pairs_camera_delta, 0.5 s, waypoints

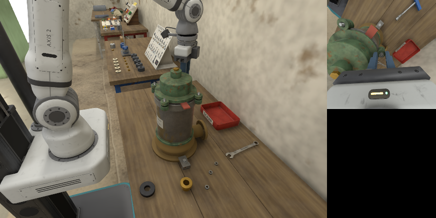R 82 -129 678, 1 82 58, 45 -52 72, 22. Base. Camera 582, -2 -82 -58

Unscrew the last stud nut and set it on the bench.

position x=+0 y=+0 z=+0 rotation rx=+1.1 ry=+55.9 rz=+39.9
